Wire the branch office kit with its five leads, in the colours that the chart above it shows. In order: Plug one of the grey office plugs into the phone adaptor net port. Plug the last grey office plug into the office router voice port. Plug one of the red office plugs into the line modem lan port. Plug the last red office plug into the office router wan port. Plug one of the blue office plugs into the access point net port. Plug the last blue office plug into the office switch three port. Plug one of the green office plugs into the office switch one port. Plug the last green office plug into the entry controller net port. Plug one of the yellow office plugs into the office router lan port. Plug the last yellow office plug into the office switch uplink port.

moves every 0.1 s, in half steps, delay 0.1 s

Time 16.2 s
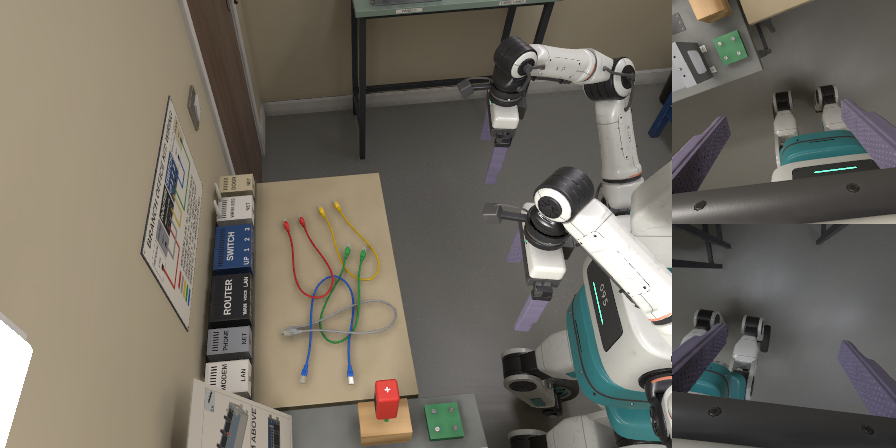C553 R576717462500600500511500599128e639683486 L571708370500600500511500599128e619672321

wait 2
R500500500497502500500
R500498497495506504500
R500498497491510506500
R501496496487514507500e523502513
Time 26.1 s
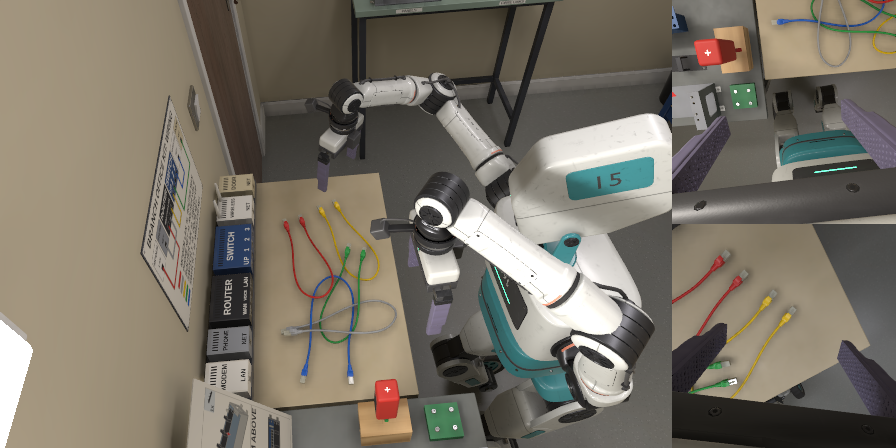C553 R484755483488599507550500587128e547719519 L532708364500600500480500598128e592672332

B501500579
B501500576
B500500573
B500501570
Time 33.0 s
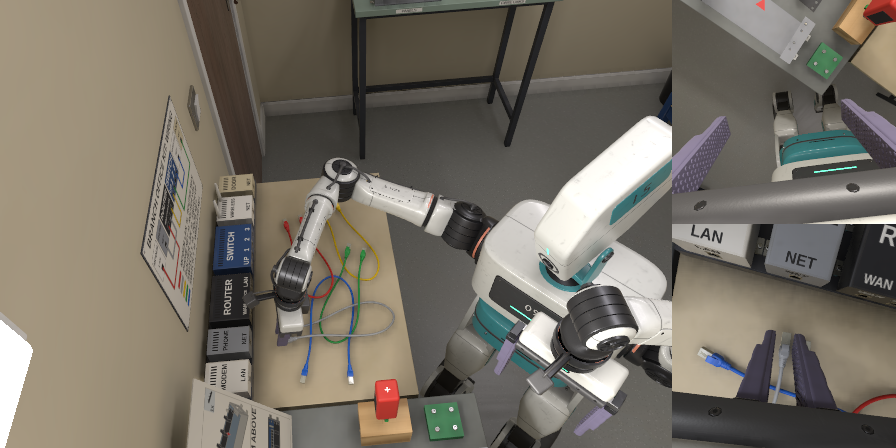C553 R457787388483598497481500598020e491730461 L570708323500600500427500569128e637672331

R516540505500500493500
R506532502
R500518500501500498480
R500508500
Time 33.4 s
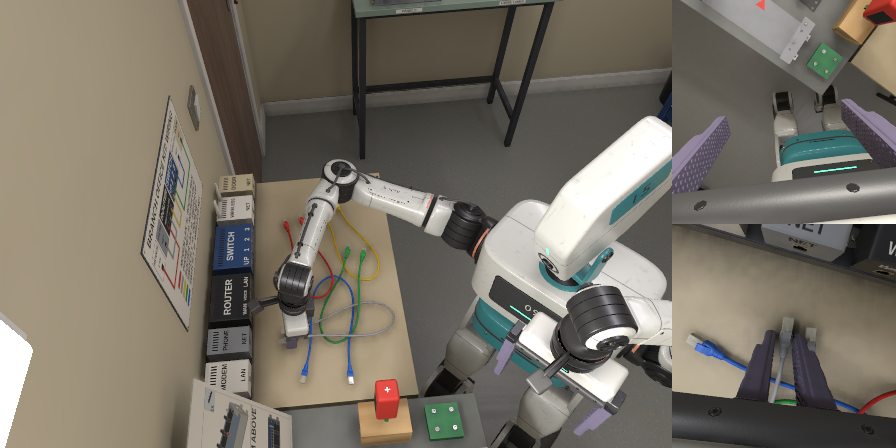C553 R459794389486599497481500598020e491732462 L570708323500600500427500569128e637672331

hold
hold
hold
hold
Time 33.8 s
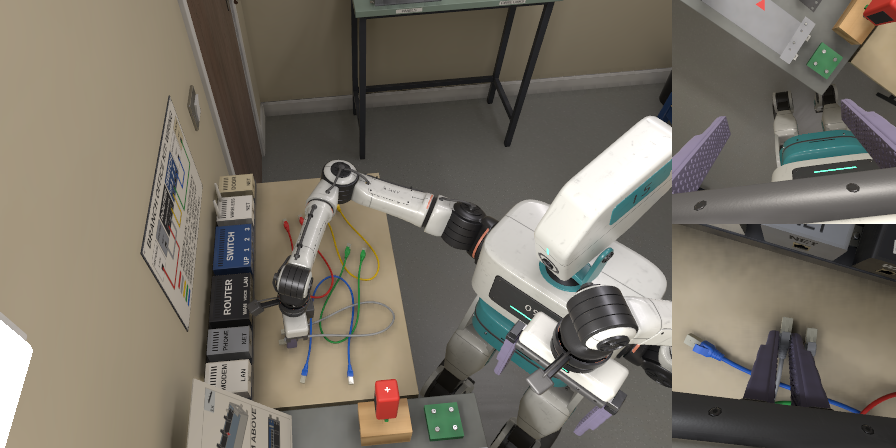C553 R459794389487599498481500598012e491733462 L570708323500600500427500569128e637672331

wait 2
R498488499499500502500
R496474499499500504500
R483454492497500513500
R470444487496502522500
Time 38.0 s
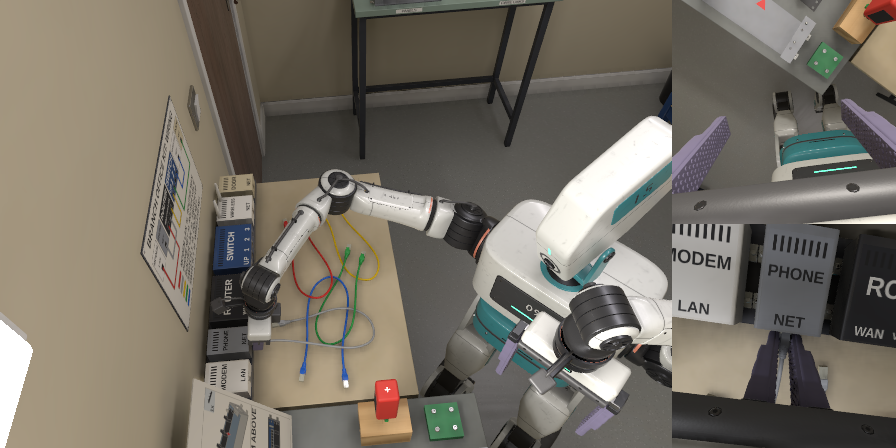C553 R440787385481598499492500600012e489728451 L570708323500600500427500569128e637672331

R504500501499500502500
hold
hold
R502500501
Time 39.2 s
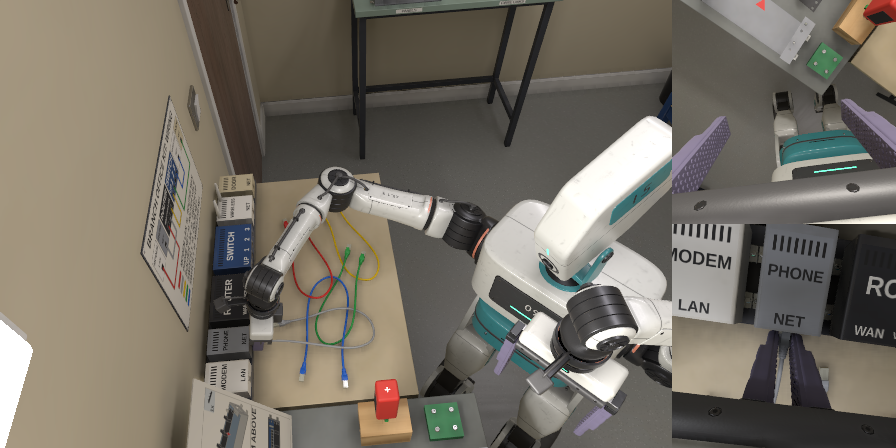C553 R440787385480598498492501600022e489728452 L570708323500600500427500569128e637672331

R500496500
R503484500
R506470502
R517458518500498497500
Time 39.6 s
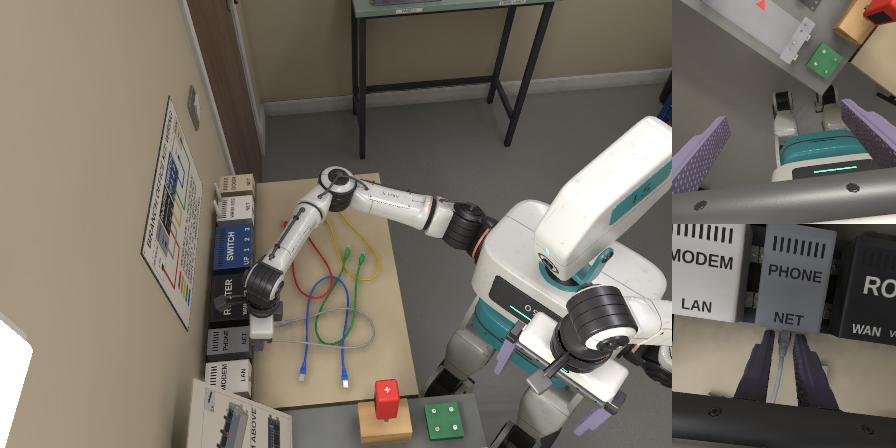C553 R441784385480598498492501600022e489728453 L570708323500600500427500569128e637672331

R530454536501494496522
R546468558502490494500
R555486570502488491500
R545502560500490493500
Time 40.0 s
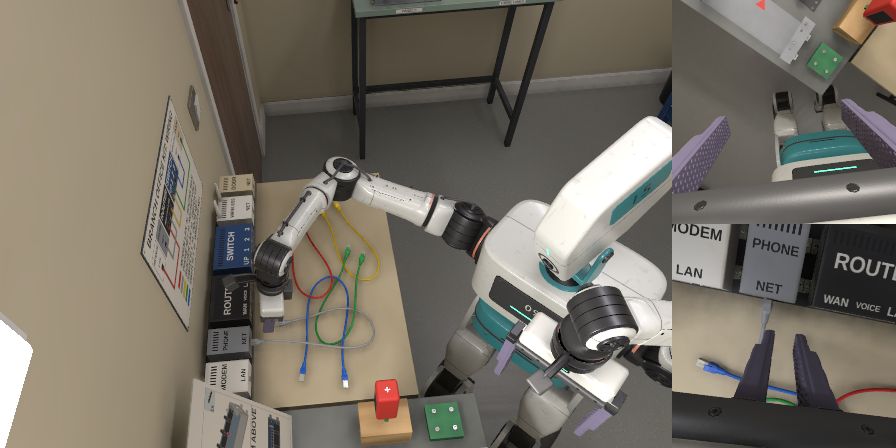C553 R450777396484599497485501599023e492729464 L570708323500600500427500569128e637672331

R529510538501494496500
R513508515
hold
R502502501501500498500
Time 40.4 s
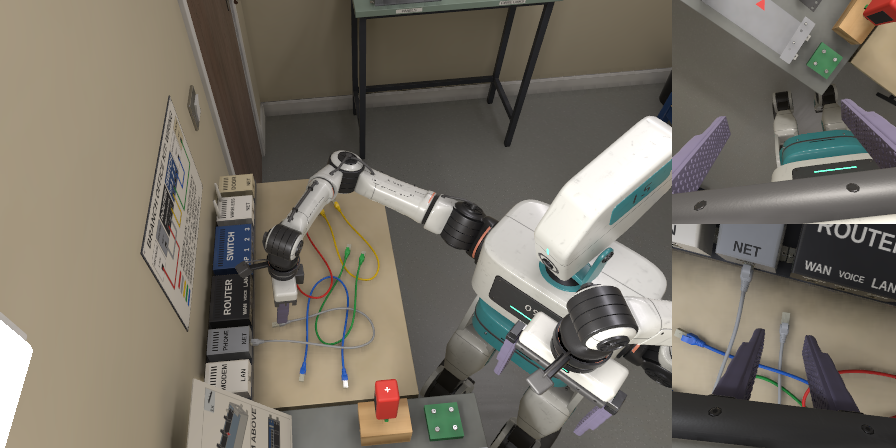C553 R454778401486599497482501598044e494732469 L570708323500600500427500569128e637672331

hold
R500500500
hold
hold
R500512500500498500486
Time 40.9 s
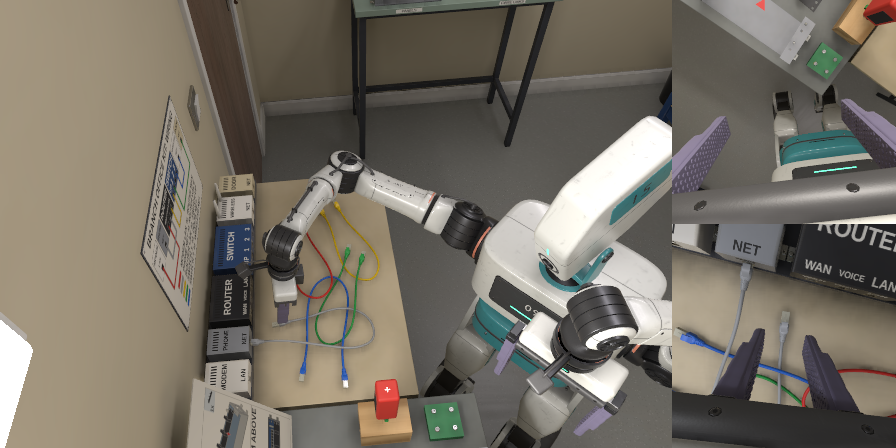C553 R454778401486599497482500598044e494732469 L570708323500600500427500569128e637672331

R500526500
R497544500501498498500e502506507
R498554499501496498500
R498552499
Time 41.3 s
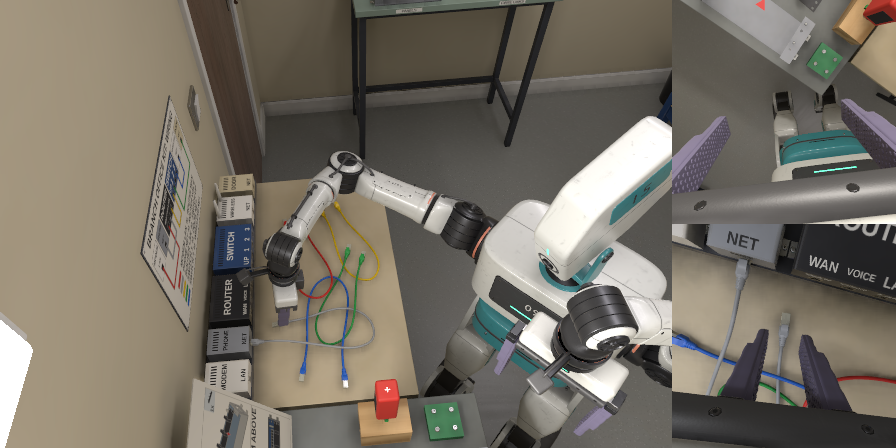C553 R454787401487599498480500598030e494733470 L570708323500600500427500569128e637672331

R500544500
R500528500
R500516500500500500470
hold
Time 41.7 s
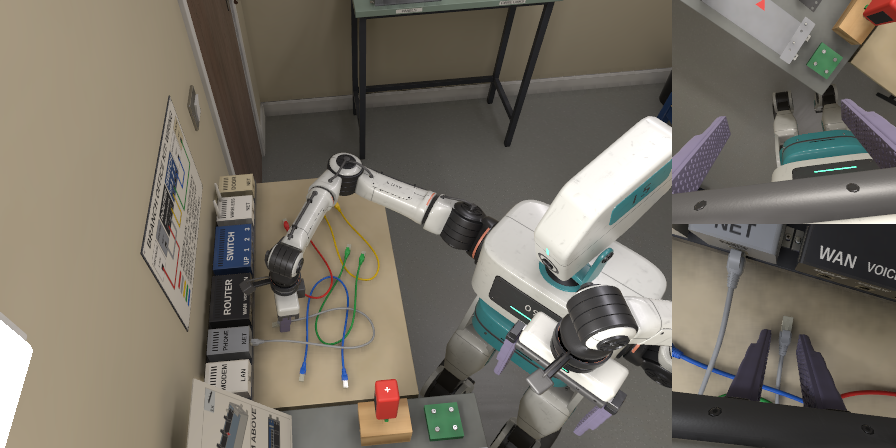C553 R454794401487599498480500598013e494735471 L570708323500600500427500569128e637672331

hold
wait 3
R500492500
R499480504499500502500
R495462516498500506500
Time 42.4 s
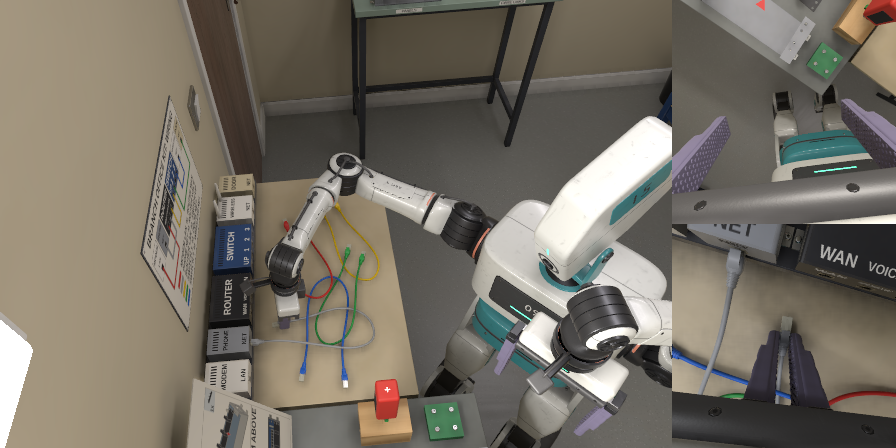C553 R454793401487599497480500598012e494735471 L570708323500600500427500569128e637672331

R493450532497502510500
R488448549498502516500
R482456557498502519500
R476480545498502516500
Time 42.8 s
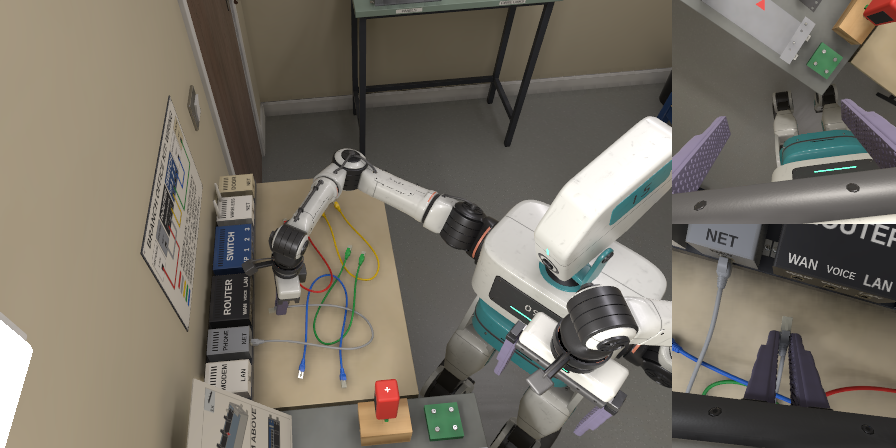C553 R452782409477597495481500598012e498738479 L570708323500600500427500569128e637672331

R473504525499502512500
R478516509500500507500
R484518501499500504500
R493512500500500503500
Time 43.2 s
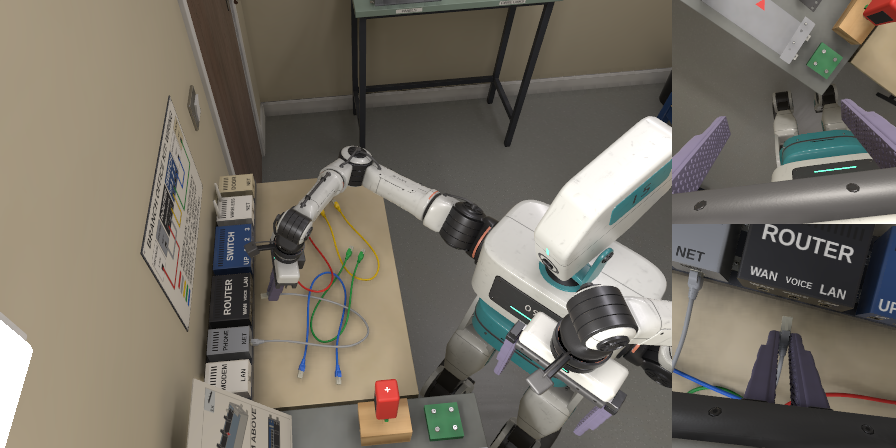C553 R447783414469595494481500598012e500741482 L570708323500600500427500569128e637672331

hold
hold
hold
R487504500498500503500
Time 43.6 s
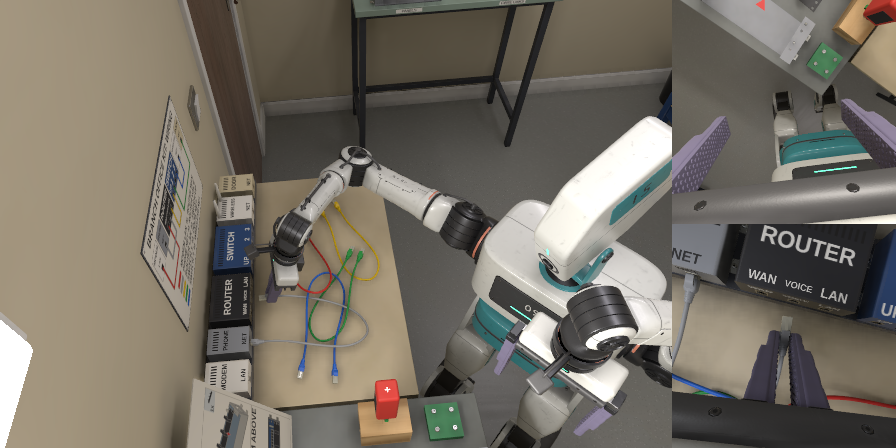C553 R446784414468595494481500598012e500741482 L570708323500600500427500569128e637672331

R476506499498500506500
R476506499
R481504498
R488504499
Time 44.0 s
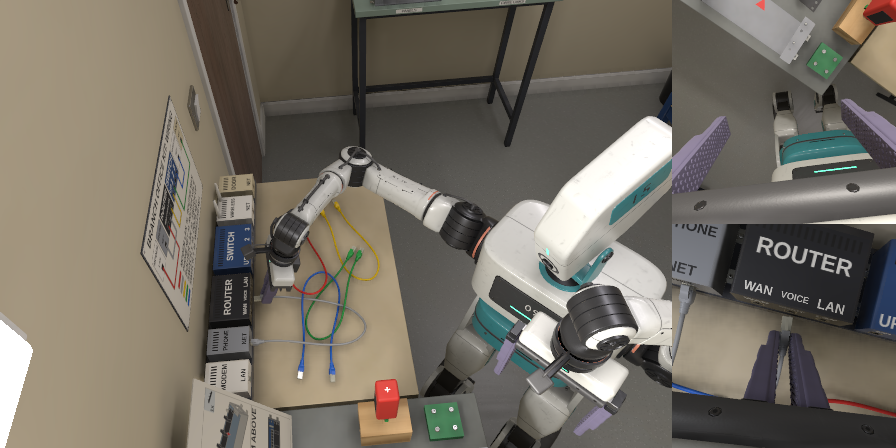C553 R442785414466594494481500598012e500741482 L570708323500600500427500569128e637672331

R496508499499500502500
R496510499
R496512502
R496506509500502500500
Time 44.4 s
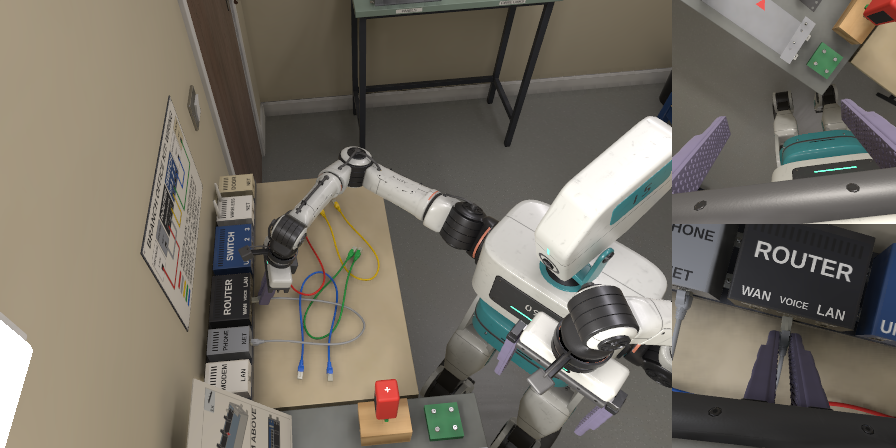C553 R441787414466594493481500598012e500741482 L570708323500600500427500569128e637672331

R495502514501504496500
R496498509503508490500
R494494505505514484500
R488494499505516484500
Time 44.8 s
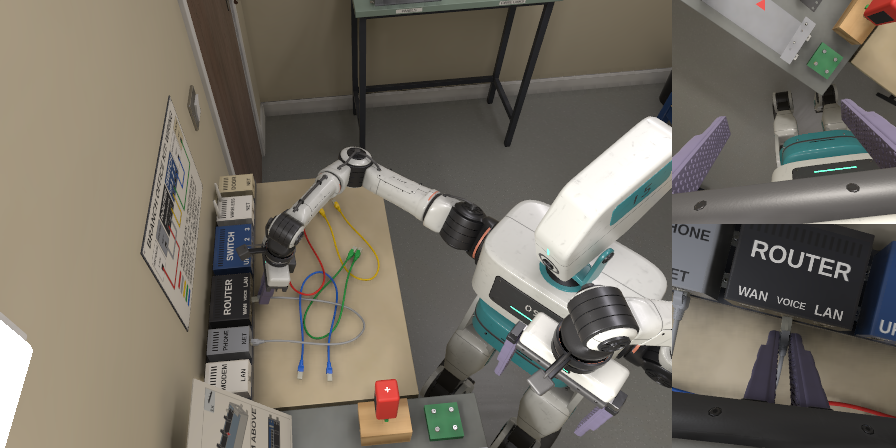C553 R441786414471595494484501599012e498739479 L570708323500600500427500569128e637672331

R486494495504514488500e483472467
R488496496502508494500
R491498498500504500500
hold
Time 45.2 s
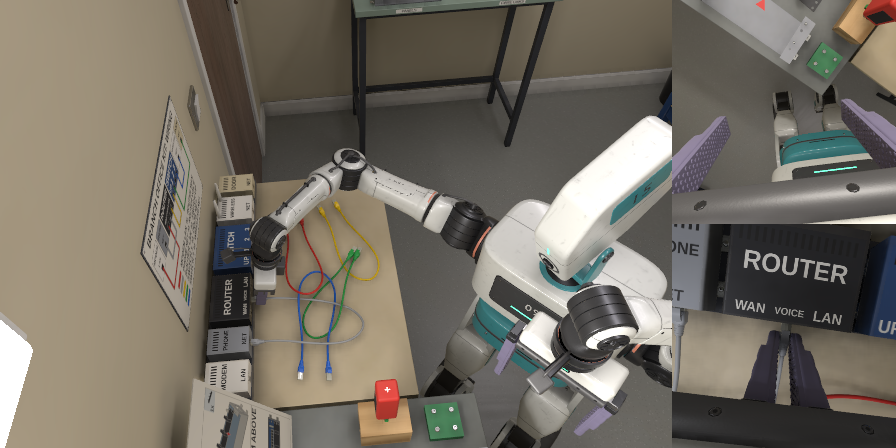C553 R440786414480598499492500600012e496736475 L570708323500600500427500569128e637672331

hold
R483498499500500497500
R471498498
R468500498500500507500
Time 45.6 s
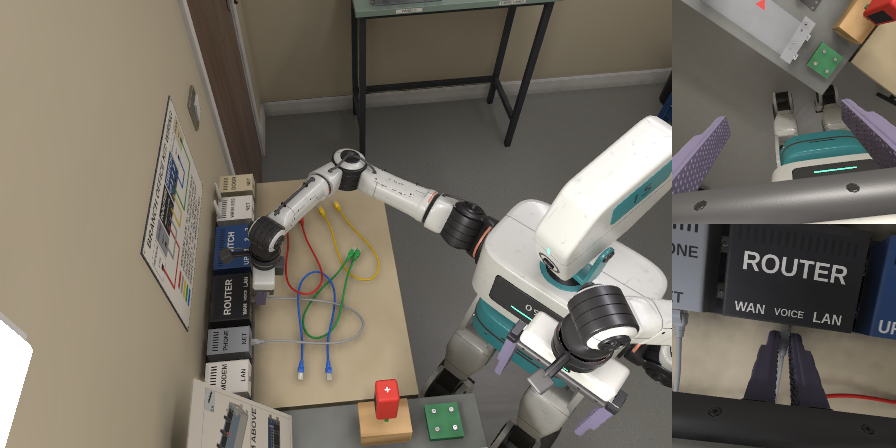C553 R439785414483599499492500600012e495735472 L570708323500600500427500569128e637672331

R471504498498500516500
R473502499498502509500
R476498499498502499500
R483500499500500500500
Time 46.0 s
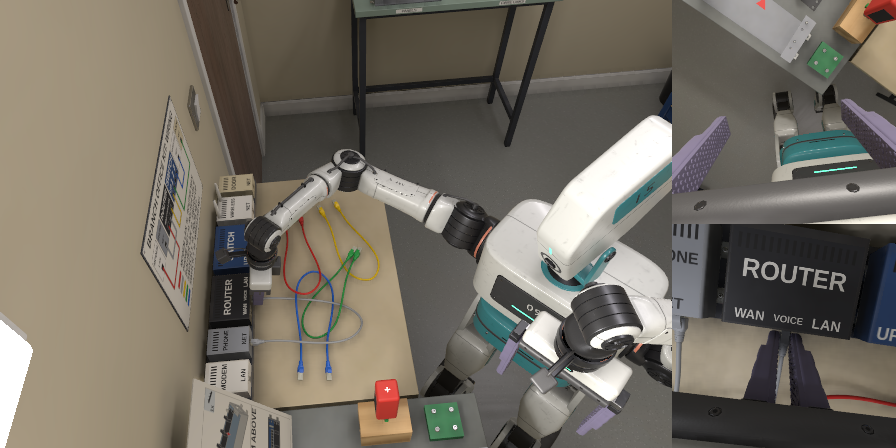C553 R438785413483599499492500600012e494734472 L571708323500600500427500569128e638672331

R493500500
R497500500
R502500501
hold
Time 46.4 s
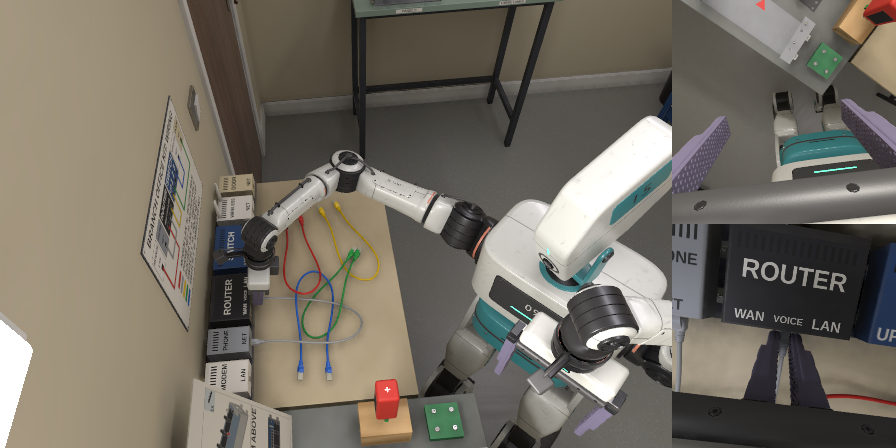C553 R438785413482598499492500600012e495735473 L570708323500600500427500569128e637672331

R502500501500502500500
hold
hold
hold
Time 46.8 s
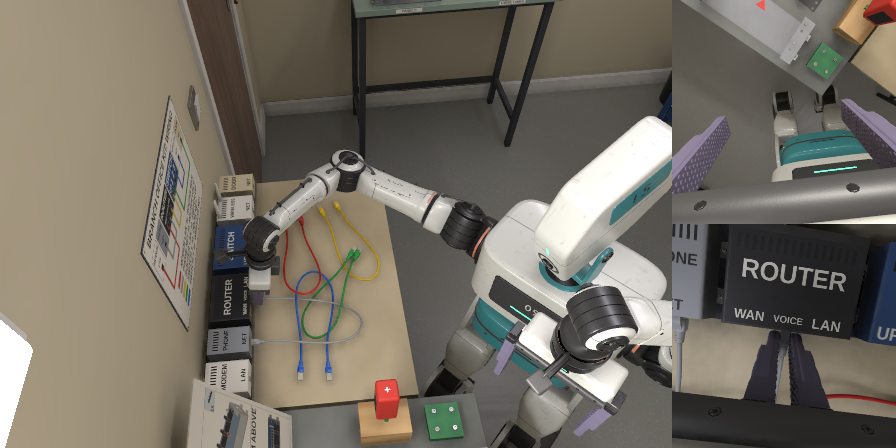C553 R438785413482598498492500600012e495735473 L570708323500600500427500569128e637672331

R500500500500500500510
hold
hold
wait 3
R500496500
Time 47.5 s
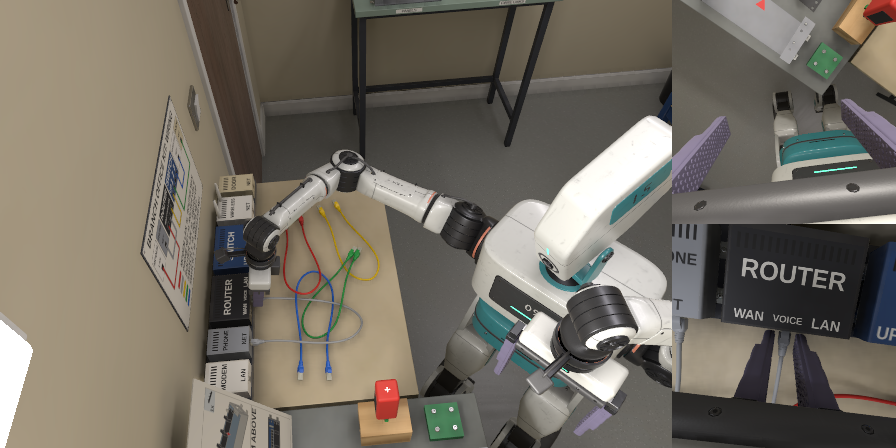C553 R438785414482598498492500600022e495735473 L570708323500600500427500569128e637672331

R503486502
R505476504500502500500
R503480502
Re498510499
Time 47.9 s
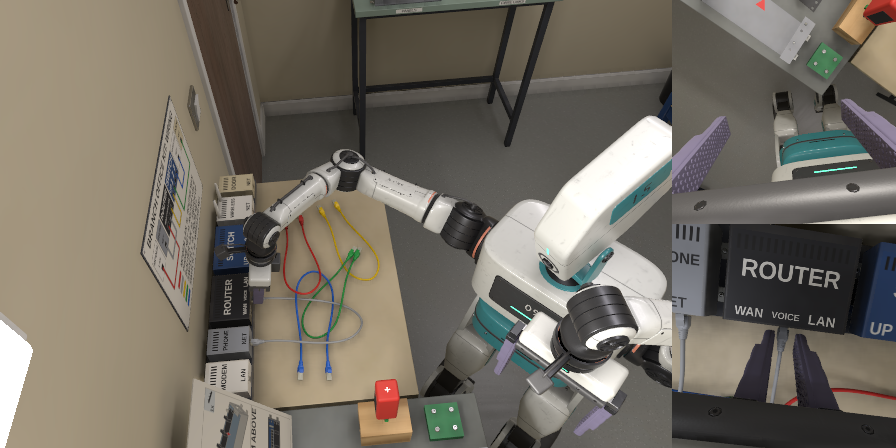C553 R439782414482598499493500600022e495734473 L570708323500600500427500569128e637672331

Re495520496
hold
Re495518496
hold
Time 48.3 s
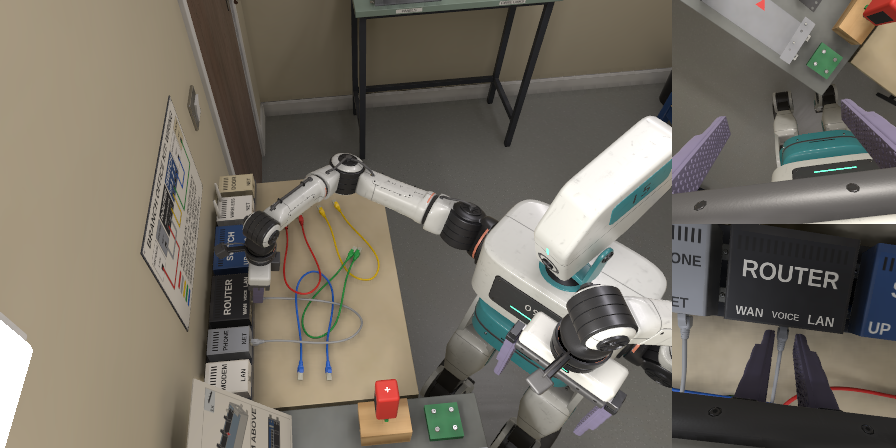C553 R439781414482598498493500600022e494738472 L570708323500600500427500569128e637672331

Re495522496
hold
Re495518494
Re493520492
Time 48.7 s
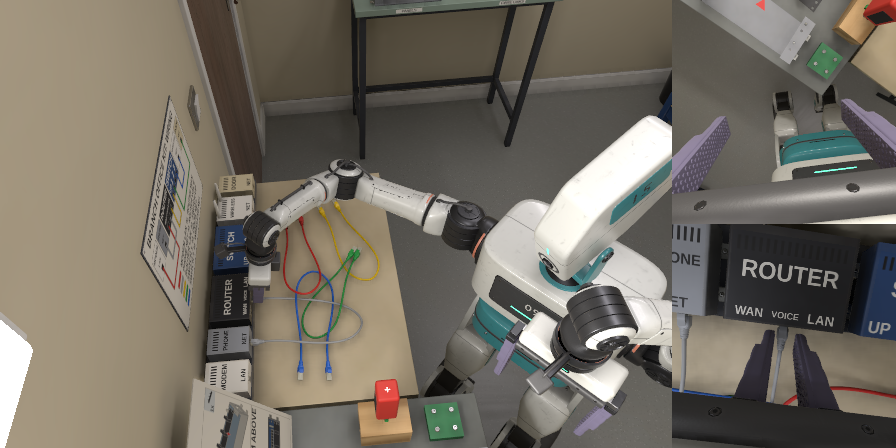C553 R439781414482598499493500600022e493742471 L570708323500600500427500569128e637672331

Re493520492
Re496520492 Le500498500
R502498507500504500522
R509486534500522500500
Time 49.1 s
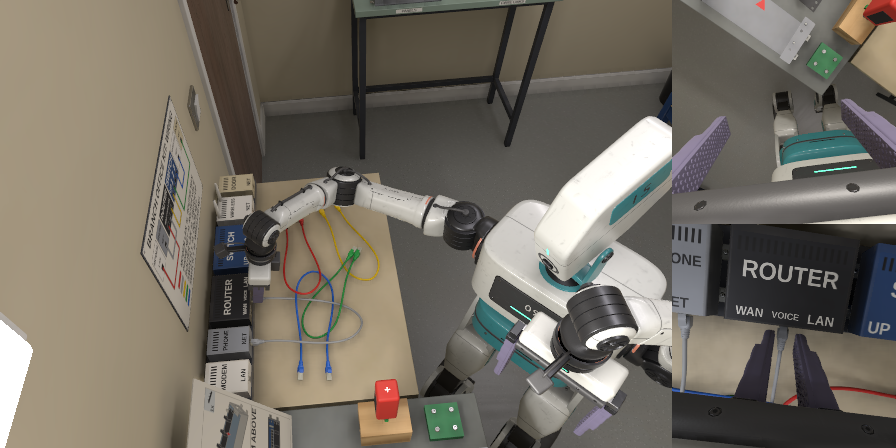C553 R439781415482598499494500600022e493746470 L570708323500600500427500569128e637672331

R515474567498544499500
R519478593500562497500
R519490600500568497500
R514498574500550497500
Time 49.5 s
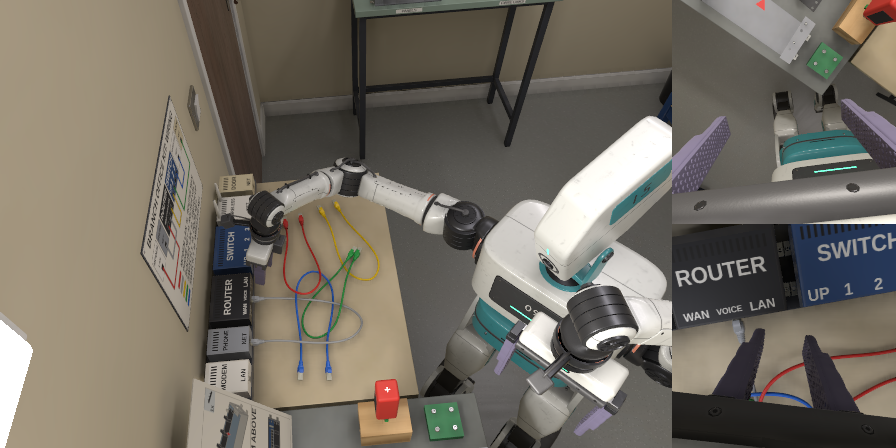C553 R443777433484599505536501593044e498744480 L570708323500600500427500569128e637672331

R508500539501526498500
R505500524501516498500
R505498524501516498500
R505498524500516500500
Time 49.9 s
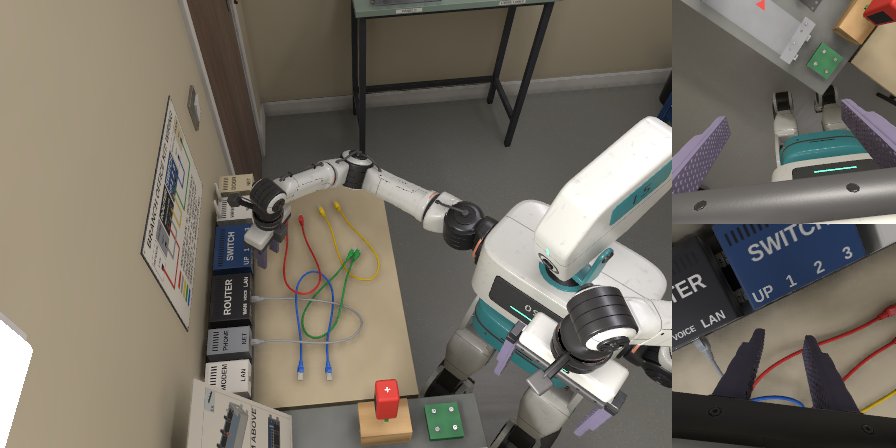C553 R444777440486599508552500586044e500744483 L570708323500600500427500569128e637672331

R503500522500514500500
R505500524500514500500
R505500524498516499500
R505500524498516499500
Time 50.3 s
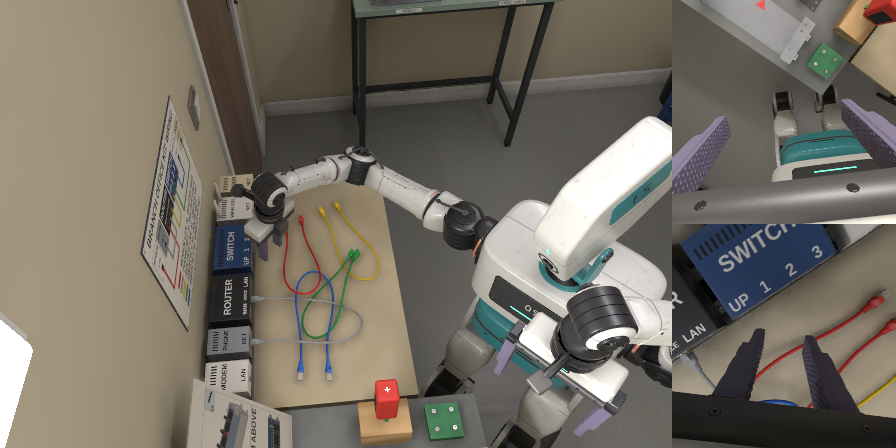C553 R445777445487599509561501579044e503743486 L570708323500600500427500569128e637672331

R506500535501522498500
R512496567501546498500e530476533 Le501500498
R518496602498568499500e549458548
R524496627498584499500e563442556
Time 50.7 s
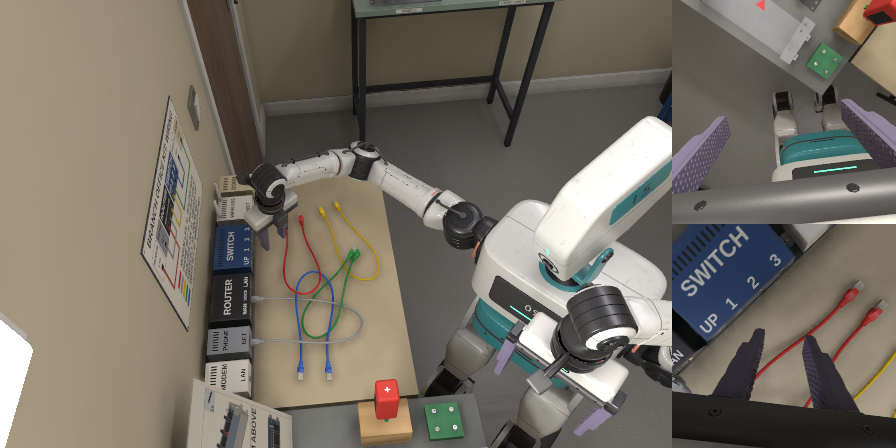C553 R447777458492599512582500557044e508740492 L570708323500600500427500569128e637673331

R521496614500576500500e560438543
R513508575500552500500e546448525
R507512543500530500500e529462512
R504506521500512500500
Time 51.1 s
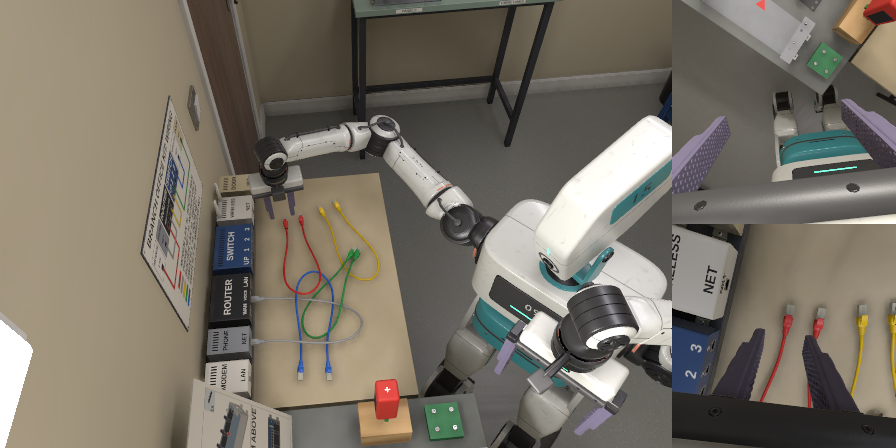C553 R451778477498599514598500518044e519729498 L570708323500600500427500569128e637672331

hold
hold
R500502497500500500486
R498512499
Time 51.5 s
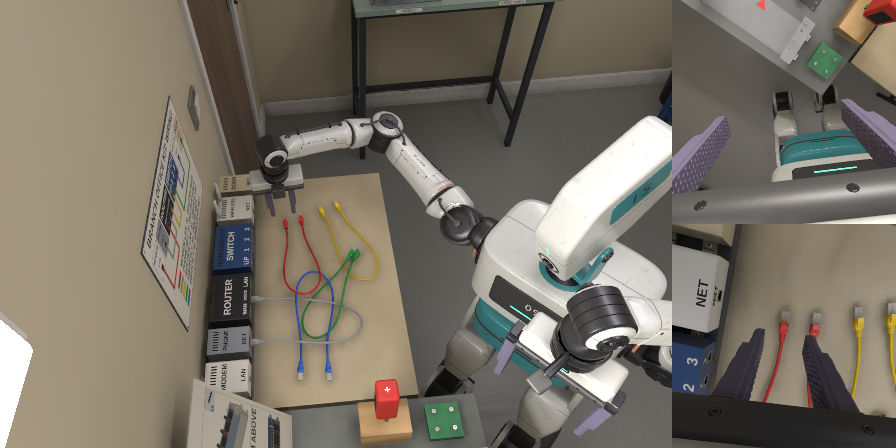C553 R451778477498599514599500517044e519728499 L570708323500600500427500569128e637672331

R500526500
R502544501
R499554502500498500500
R499552502
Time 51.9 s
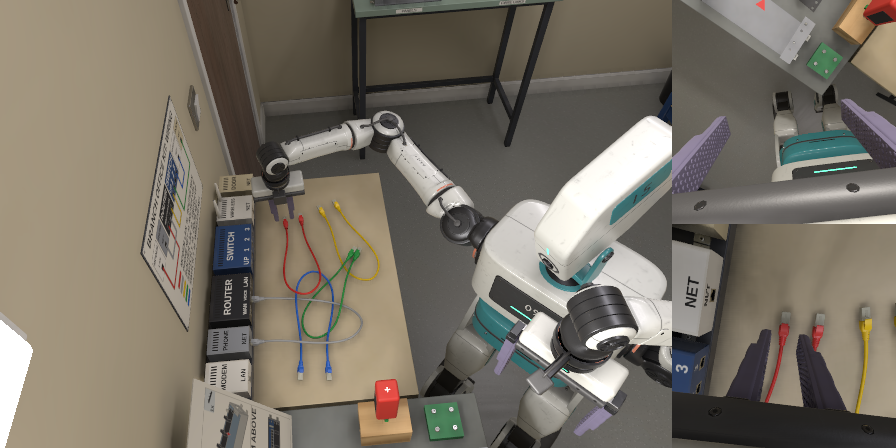C553 R451787478498599514599500517030e520728499 L570708323500600500427500569128e637672331

R500544500
R500528500
R500516500500500500470
hold
